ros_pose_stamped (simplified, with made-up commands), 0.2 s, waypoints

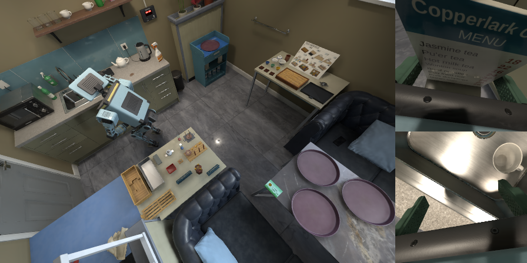R 634 -114 992, 29 -3 -96, -4 -100 1, 110. L 391 68 426, 80 13 -58, 16 -99 0, 100. Base. Camera -1138 1028 2222, 14 -48 -86, -99 -12 -10
right_pose: {position: {x: 0.6341, y: -0.1135, z: 0.9918}, orientation: {x: 0.989, y: -0.020, z: 0.146, w: 0.010}}
right_gripper: {position: 0.1097}
left_pose: {position: {x: 0.3914, y: 0.0679, z: 0.4259}, orientation: {x: -0.887, y: -0.070, z: -0.456, w: 0.035}}
left_gripper: {position: 0.0996}
base: {forward: 0.0000, left: 0.0000, turn_left: 0.000}

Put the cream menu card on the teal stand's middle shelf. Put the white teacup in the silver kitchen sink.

right_pose: {position: {x: 0.6335, y: -0.1143, z: 0.9921}, orientation: {x: 0.989, y: -0.020, z: 0.146, w: 0.009}}
left_pose: {position: {x: 0.3910, y: 0.0676, z: 0.4264}, orientation: {x: -0.886, y: -0.070, z: -0.456, w: 0.035}}
left_gripper: {position: 0.0947}
base: {forward: -0.0089, left: -0.0049, turn_left: -0.009}
